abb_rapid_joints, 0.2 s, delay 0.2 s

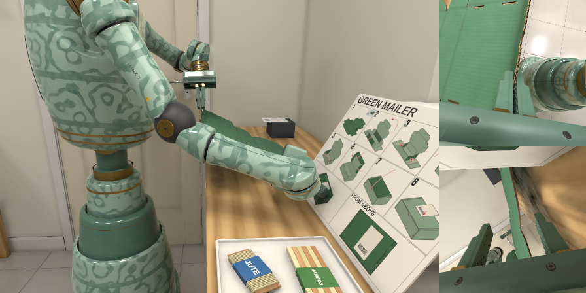R joints 29 9 28 50 114 -125 46, 493 -228 74, 23 95 -21, -36 -11 -93, 60. L joints 59 42 -76 133 90 -78 9, 299 30 203, -4 -56 -83, -99 12 -4, 3. Torso joints 384. Base. Camera 188 -922 346, 17 94 -29, 98 -18 0
T_ROB_R: MoveAbsJ [29.4,8.5,27.8,50.5,114.2,-124.6,45.8], vmax, fine, tool0;
T_ROB_R: g_MoveTo 60.0;
T_ROB_L: MoveAbsJ [59.2,41.9,-76.1,133.0,90.3,-77.7,9.0], vmax, fine, tool0;
T_ROB_L: g_MoveTo 2.8;
Set_torso [383.6];
Set_base [0.0,0.0,0.0];

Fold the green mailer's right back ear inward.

T_ROB_R: MoveAbsJ [31.2,3.2,28.9,43.3,109.2,-116.2,36.1], vmax, fine, tool0;
T_ROB_L: MoveAbsJ [59.3,41.9,-76.1,132.9,90.5,-77.7,9.0], vmax, fine, tool0;
T_ROB_L: g_MoveTo 0.0;
Set_base [0.1,0.0,0.0];
